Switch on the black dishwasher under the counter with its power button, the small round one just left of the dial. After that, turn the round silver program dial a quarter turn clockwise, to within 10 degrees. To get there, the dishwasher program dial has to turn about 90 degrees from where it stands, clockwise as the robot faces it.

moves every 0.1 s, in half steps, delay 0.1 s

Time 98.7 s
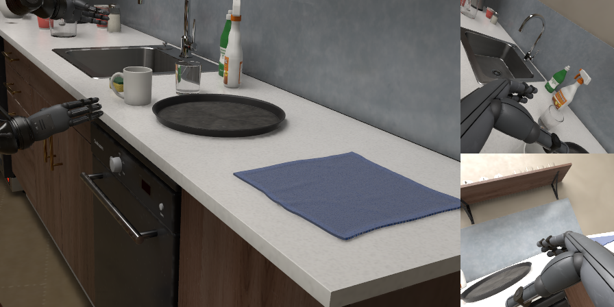C519 R429588551533509594587459473080t513490603i518589604m503590605r489590602e353534527 L422552666598516509512482402080t513510603i518411604m503411605r489410602e360476664

hold
R500502500 L500498500
R500510500e500510500 Le491502504
R498518499e500520500 Le481506507
R498526499e500526500 L498498499e474510509
R500530500e500530500 Le469512512
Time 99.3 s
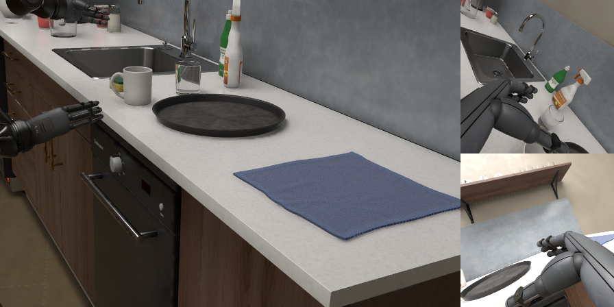C519 R429590551533509594587459473080t513490603i518589604m503590605r489590602e353537527 L422553666598517509512482402080t513510603i518411604m503411605r489410602e358477665

R499534502e500536500 Le469516512
R499534502e500536500 Le469518512
R500530500e500532500 Le472518511
R500526500e500528500 L500500500e477516508
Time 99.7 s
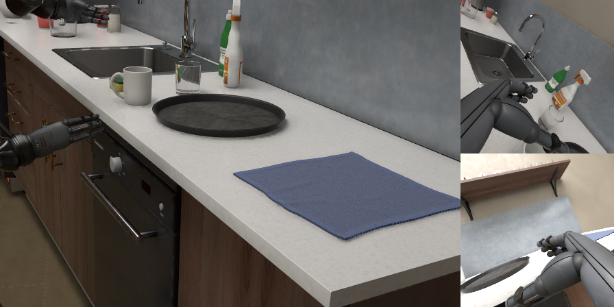C519 R429597552533509594587459473080t513490603i518589604m503590605r489590602e353544527 L422552666598517509512482402080t513510603i518411604m503411605r489410602e352481667

R500520500 Le484512506
R500510500
hold
hold
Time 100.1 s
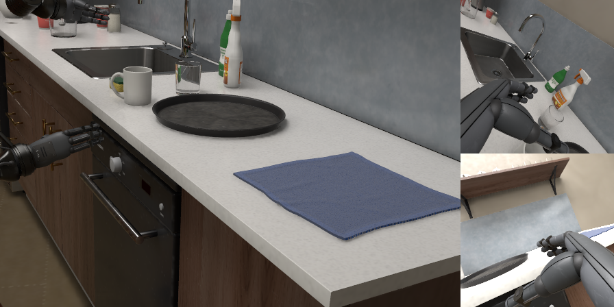C519 R429602551533509594587459473080t513490603i518589604m503590605r489590602e353548527 L422552666598517509512482402080t513510603i518411604m503411605r489410602e348483669

hold
hold
Rt500501500i500499500m500499500r500499500
Rt502513501m500487500r500491501
Rt504522502i500498500m500482501r499482503
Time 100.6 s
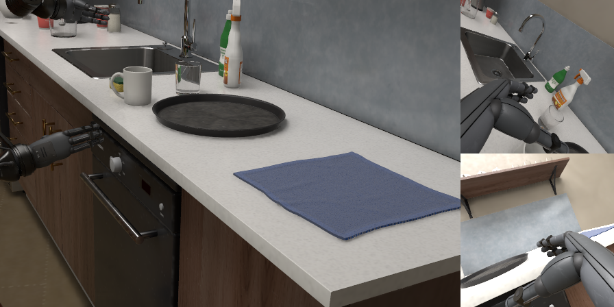C519 R429602551533509594587459473080t513491604i518588605m503589605r489589602e353548527 L422552666598517509512482402080t513510603i518411604m503411605r489410602e348483668

Rt505536501i500496501m499486502r498482502
Rt504535497i500494501m500483498r498482500
Rt504539488i500494501m500483497r500483498
Rt505537480i500496500m501484496r501483497
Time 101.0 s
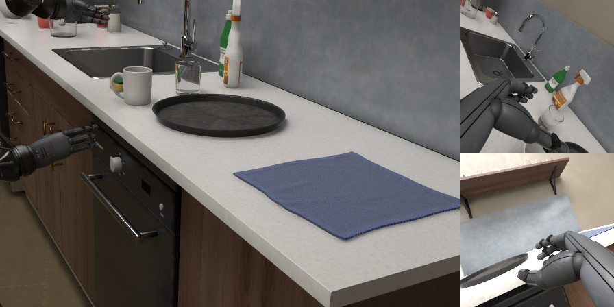C519 R429602552533509594587459473032t518529604i518583605m503566605r487566604e353548527 L422552666598517509512482402080t513510603i518411604m503411605r489410602e349483668

Rt505532476i500497500m501485494r502484496
Rt504522478m501485493r502485494
Rm500486492r502485493
Rm500487491r502486492
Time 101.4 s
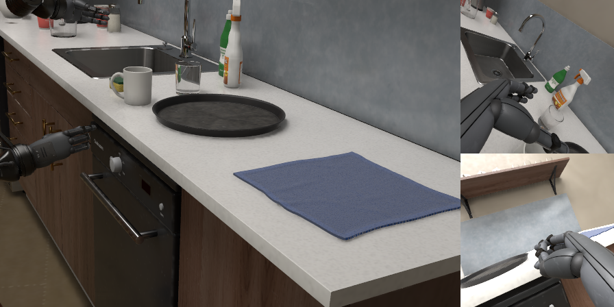C519 R429602551533509594587459473000t523567578i518579605m504546598r490545598e353548527 L422552666598517509512482402080t513510603i518411604m503411605r489410602e349483668

Rm500488490r502487491
Rm500489489r501488490
R497500503m500491489r501489489
R493508519505504506500m501492488r501491488
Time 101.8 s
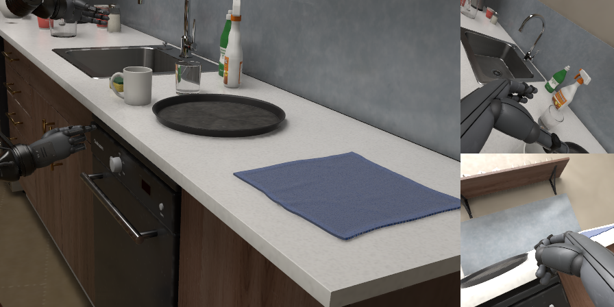C519 R429602552533509594587459473000t524569575i518579605m504531585r492529587e353548527 L422552666598517509512482402080t513510603i518411604m503411605r489410602e349483668

R488518540509506513500t498501498m501493488r501492488
R484530564513510518500t499501498m500496490r501495490
R478536583518514524500m500499492r501498492
R474542590519516528500m500501494r500500494
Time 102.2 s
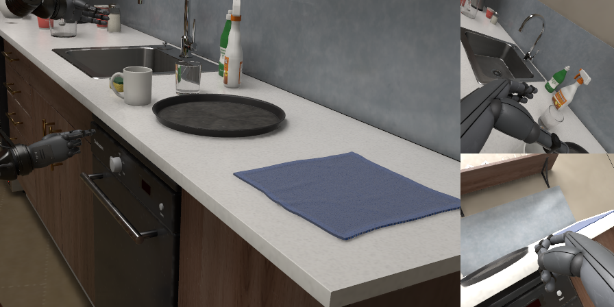C519 R426607562538506592589471465000t523569575i518580605m505523571r493519572e354547529 L422552666598517509512482402080t513510603i518411604m503411605r489410602e349483668

R475542593519516528500m500502495r500501495
R477542593519516528500m500502495r500501495
R478542591519516528500m500502495r500501495e520518537
R477540593519514526500m500502496r500502495
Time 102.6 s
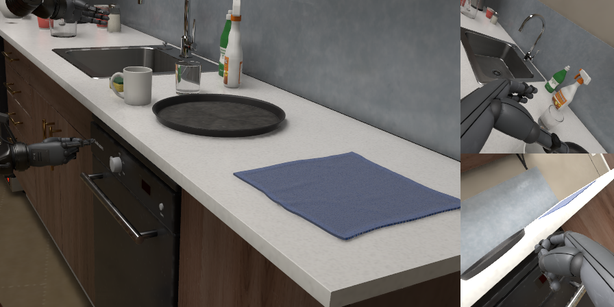C519 R422616581548502588587496452000t523568575i518580605m505526564r493520565e357548534 L422552666598517509512482402080t513510603i518411604m503411605r489410602e349483668

R479542594519514526500m500503496r500502496
R482540593519516528500m500503496r500502496
R481542594519516528500m500503496r499502496
R481540594519516526500m500503496r499502496
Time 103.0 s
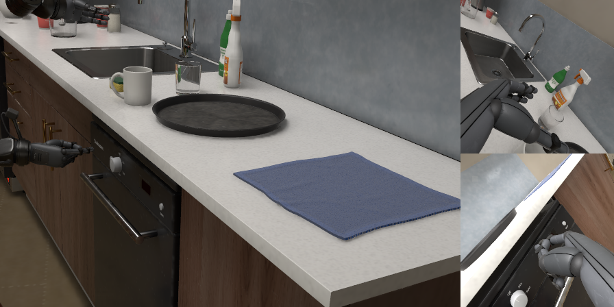C519 R417625601558501582580521443000t523569575i518580605m505529558r493523559e361554542 L422552666598517509512482402080t513510603i518411604m503411605r489410602e348483669

R483540595519516526500m500503497r500503496e514540558
R483540595519516528500m500503497r500503496
R484540599521516529500r500503496
R485540596519516526500r499503497
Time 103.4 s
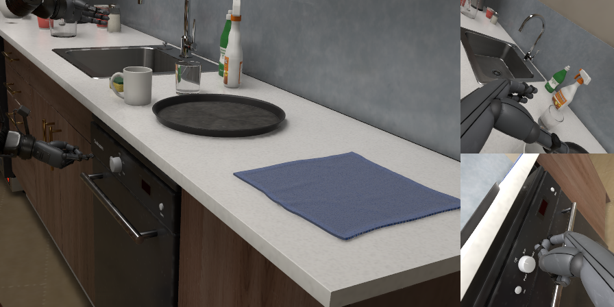C519 R414634622567503574566545439000t523569575i518580605m505533554r493527554e364564555 L422552666598517509512482402080t513510603i518411604m503411605r489410602e348483668

R485540594519516526500r499503497
R488530576516512523500r499503497
R492522556511508518500r500503498
R496510528
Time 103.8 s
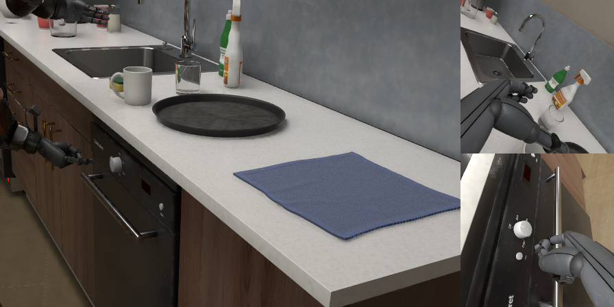C519 R411641640573506568550563440000t523569575i518580605m505534553r491530550e364574567 L422552666598517509512481403080t513510603i518411604m503411605r489410602e348483668

hold
R500500500500500500500
hold
R504500501
R516498509
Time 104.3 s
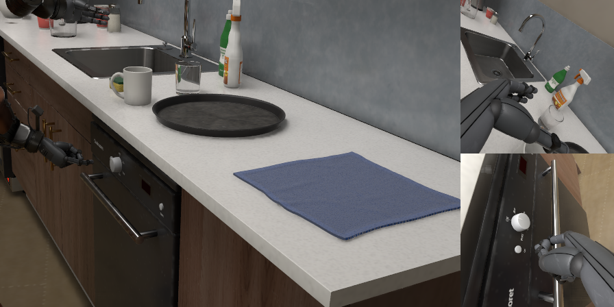C519 R411643642574507567548565441000t523569575i518580605m505534553r492532549e363576570 L422552666598517509512482402080t513510603i518411604m503411605r489410602e348483668

R528498518
R535498523
R537500523
R532500518
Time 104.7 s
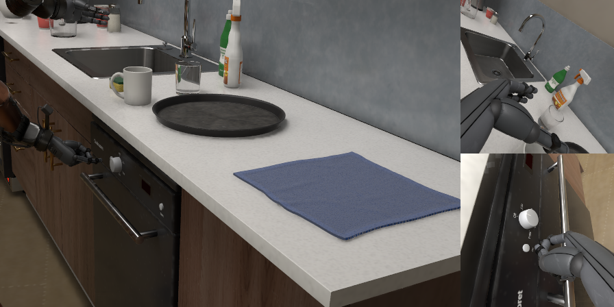C519 R417642646574507567548565441000t523569575i518580605m505534553r492532549e363576573 L422552666598517509512482402080t513510603i518411604m503411605r489410602e348483669

R523498513
R518498509
R512500508
R508498507i500498500
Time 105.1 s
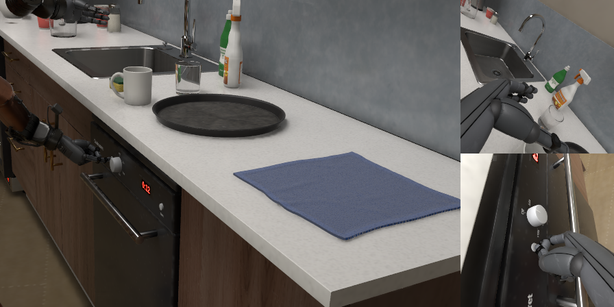C519 R422642648574507567547565440000t523568575i518579605m505534553r492532549e363576577 L422552666598516509512482402080t513510603i518411604m503411605r489410602e348483668

Ri500497500
hold
Ri501496501
R505498504t497489513i500486501m500498514r500497513
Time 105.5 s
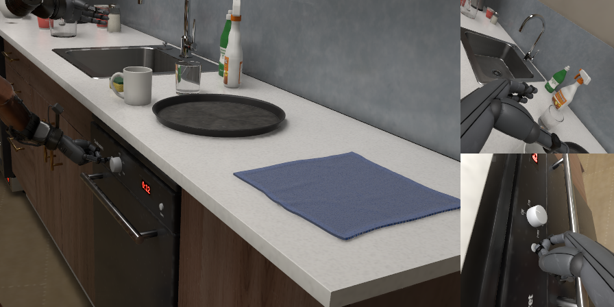C519 R422643648575508566547565440000t523569575i517579605m505534553r492532549e363576577 L422552666598516509512482402080t513510603i518411604m503411605r489410602e348483668

R492498498501498498500t492451529i500490500m499521545r498515544
R478498489501500498500t491444527i500490500m499540549r498542550
R473500478499504498500t492453515
R479502465499508496500t495474503i500502500m500521508
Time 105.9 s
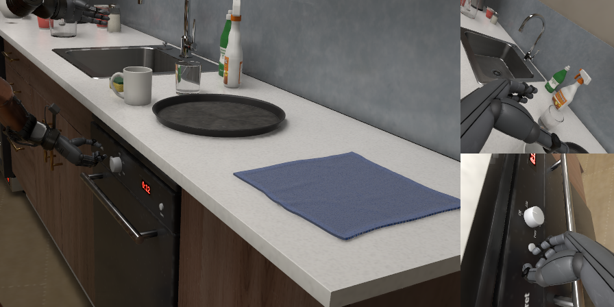C519 R419643647575508566547564439026t516524603i517569605m504558602r490555599e363576576 L422553667598517509512481403080t513510603i518411604m503411605r489410602e348483669

R499504454497510495500t498488500i500504500m500508501r500510501
R518506445497512497500 L500500500
R531508436497512497500
R533508435497512495500
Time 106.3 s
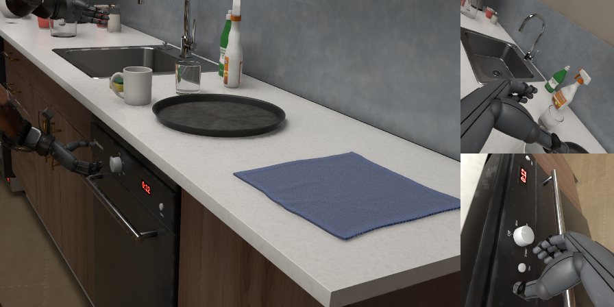C519 R420644636580507559543562435053t513507604i517572605m504572605r490573602e363577572 L422552666598517509512482402080t513510603i518411604m503411605r489410602e348483668

R533508445497512495500
R530506461497510497500
R526504481498508499500
R526500497498504499500
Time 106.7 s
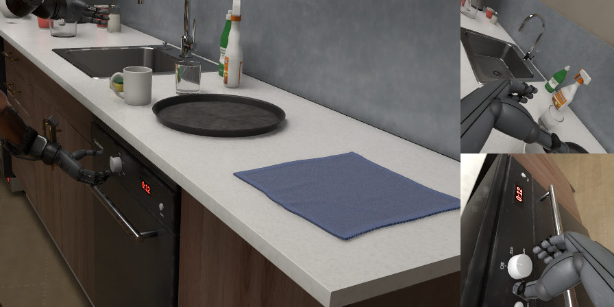C519 R428645625585505553540559430053t513506604i517572605m504573605r490573602e362578567 L422553666598517509512482402080t513510603i518411604m503411605r489410602e348483668

R522498509
R521498512
R518500511500502500500
R510500507
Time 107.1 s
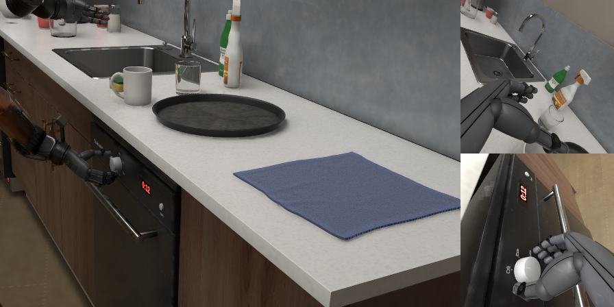C519 R433645627585506552539559429053t513506604i517572605m504573605r490573602e362579570 L422552666598517509512482402080t513510603i518411604m503411605r489410602e348483669

R505500504
hold
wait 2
Rt500506500i500494500m500495500r500495500
hold
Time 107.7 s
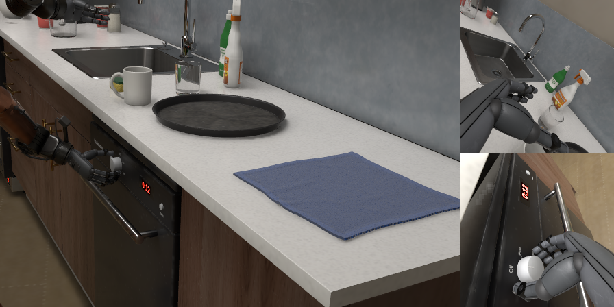C519 R434645628586506551539559429053t513506604i517572605m504573605r490573602e362579572 L422553666598517509512482402080t513510603i518411604m503411605r489410602e348483668

Rt500506500i500495500m500495500r500495500
Rt500505500i500495500m500495500r500495500
Ri500495500m500495500r500495500
Rt500504500i500495500m500495500r500495500
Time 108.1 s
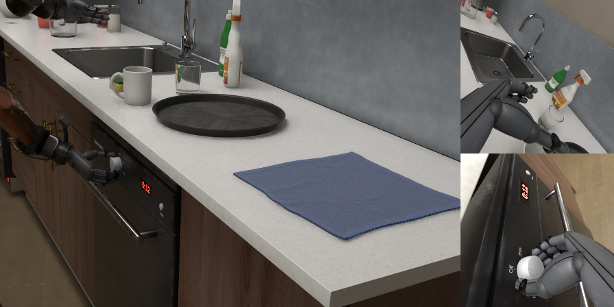C519 R434645628586506551539559429040t513513604i517566605m504567605r490567602e362579572 L422553666598517509512482402080t513510603i518411604m503411605r489410602e348483668

Rt500504500i500495500m500498500r500495500
Ri500496500m500501500r500495500
Rt499500500i501500500m500499500r500495500
Rt501515497i500492499m500494499
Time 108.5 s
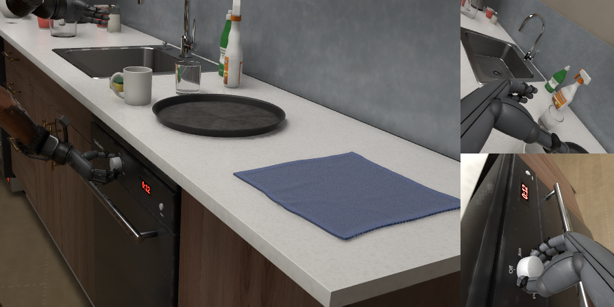C519 R434645628586506551539559429034t513516604i517561605m504564605r490560602e362579572 L422553666598517509512482402080t513510603i518411604m503411605r489410602e348483668

Rt503530490i499483495m500490497
Rt504539483i499477492m500487496
R498500499505500504500t504537483m500487496
R498502499516500509500t504538482i499476491m500484495r500493498
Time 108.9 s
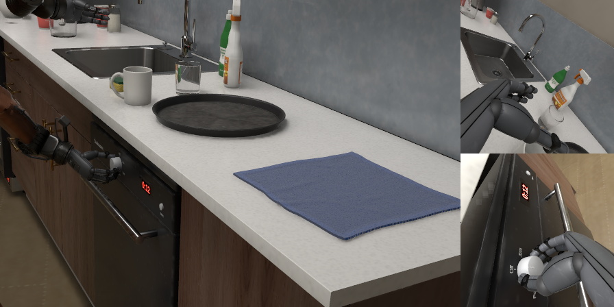C519 R434645628586505551539559429029t513520604i518560605m503563605r490558602e362579572 L422552666598517509512482402080t513510603i518411604m503411605r489410602e348483668

R501502498530500517500
R501504498545498525500
R498506499554498530500
R498506499556500531500
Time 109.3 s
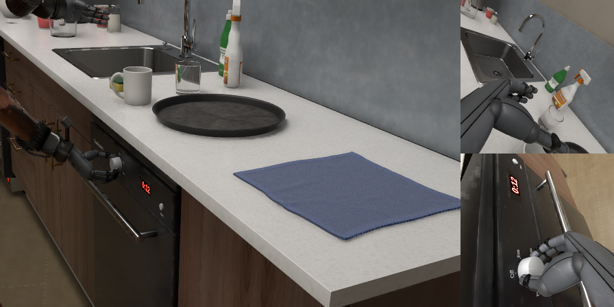C519 R434645627585505552531576443029t511519604i517559605m503563605r489556602e362578565 L422552666598516509512482402080t513510603i518411604m503411605r489410602e348483668

R498504499555500533500
R498504499555500533500
R498504499556498531500
R498504501554498530500
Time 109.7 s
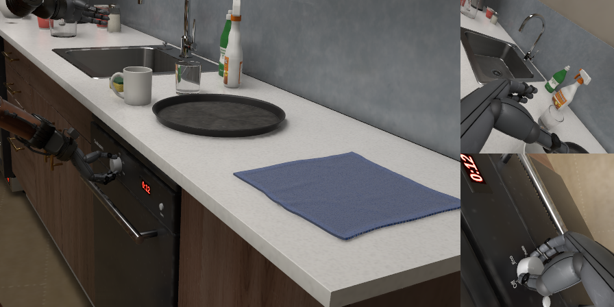C519 R434646627584503553510597479028t514519604i517559605m502562605r489555602e360580554 L422553666598517509512482402080t513510603i518411604m503411605r489410602e348483669

R498504501553500532500
R498504501553500532500
R498504501554498530500
R497502503554498530500t503539481m502486496
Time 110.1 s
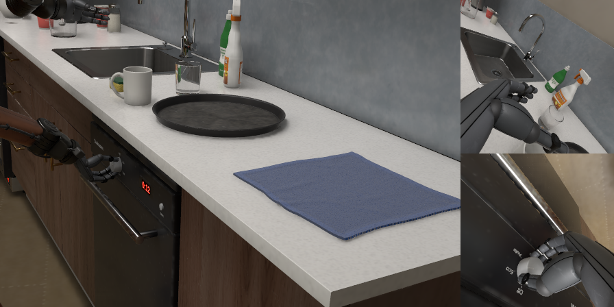C519 R434647627584500554488598518028t514519604i517558605m502562605r489555602e357583547 L422552666598517509512482402080t513510603i518411604m503411605r489410602e348483669

R497502503549500527500
R498500501538500521500
R498500501523498513500
R498500501509498505500
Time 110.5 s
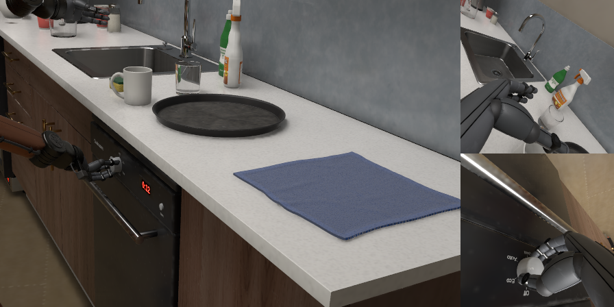C519 R434647627584498554470581550028t514519604i517559605m504562606r489555602e355585546 L422553666598517509512482402080t513510603i518411604m503411605r489410602e348483669

hold
hold
R498498501500500500500t500521494i500488497m500493498r500498500
R496498499t501500500i500499500m500499500r500499500
Rt500498500i500502500m500502500r500502500
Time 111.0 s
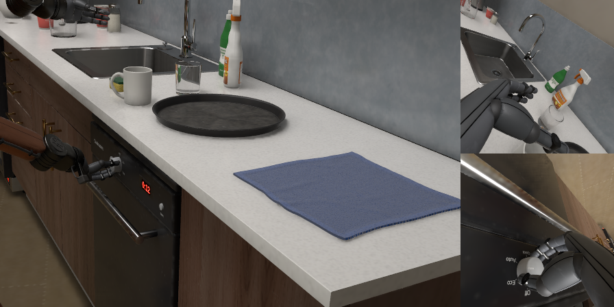C519 R434648627584498554468578554029t514518604i517559605m504562606r489555602e355585546 L422553666598517509512482402080t513510603i518411604m503411605r489410602e348483668

R494498498t500497500i499504500m500504500r500504500
R493498496t499490499i500510500m500510499r500514500
R491500495t499477498i500523499m500521499r500521501
R482500489t499473498i501523500m500523500r500528500
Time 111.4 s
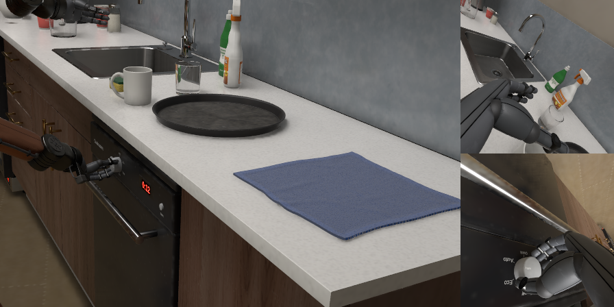C519 R433647627584498554468578553045t514511604i517567605m504570605r489564602e355585545 L422552666598516509512482402080t513510603i518411604m503411605r489410602e348483669

R468500480t499482499r501521500
R449500469i501507499r501512499
R434500462t500499500
R425498457
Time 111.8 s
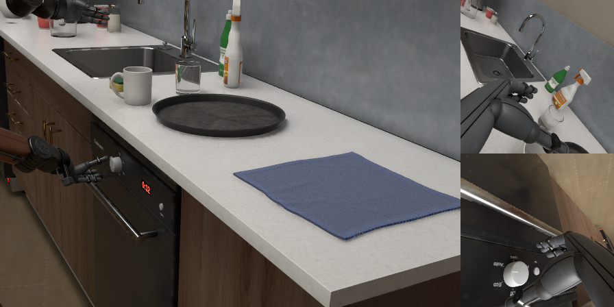C519 R424648622584498554468578553080t513489603i518588605m504590606r490589603e350587538 L422553666598517509512482402080t513510603i518411604m503411605r489410602e348483668

R426498460r500501500
R437500465
R451500473
R473500486t500501500
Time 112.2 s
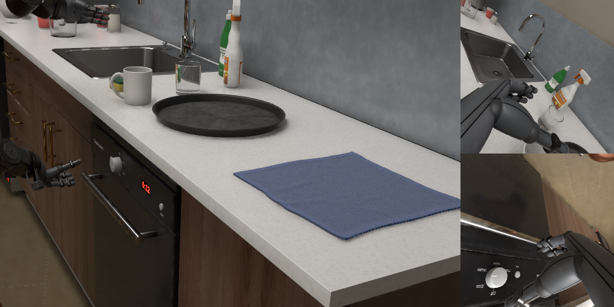C519 R410647614584497554468578553080t513489603i518589604m504590606r490590602e338591524 L422552666598516509512482402080t513510603i518411604m503411605r489410602e348483669

hold
hold
hold
hold
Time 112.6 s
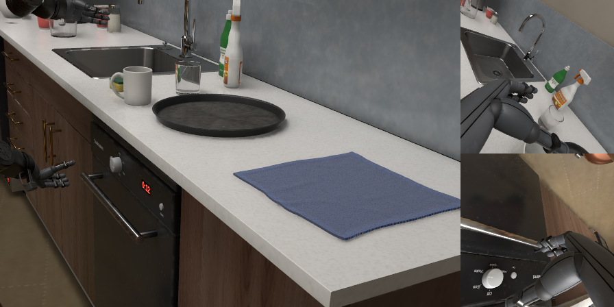C519 R408648612584498554468578553080t513490603i518589604m504590606r490590602e335592521 L422553666598517509512482402080t513510603i518411604m503411605r489410602e348483669

hold
hold
hold
hold
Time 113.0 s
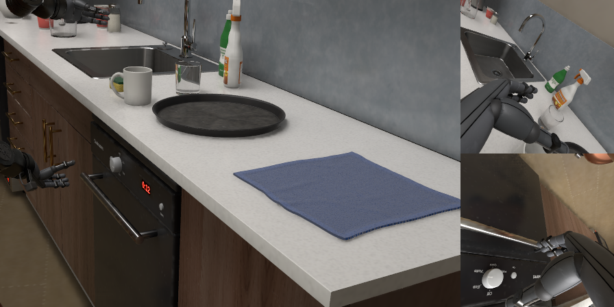C519 R408648612584498554468578553080t513490603i518589604m504590606r490590602e335591521 L422552666598517509512482402080t513510603i518411604m503411605r489410602e348483668

hold
hold
hold
hold
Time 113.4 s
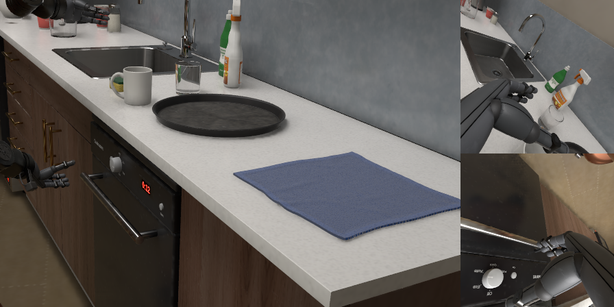C519 R408648612584498554468578553080t513490603i518589604m504590606r490590602e335591521 L422552666598517509512482402080t513510603i518411604m503411605r489410602e348483668

done
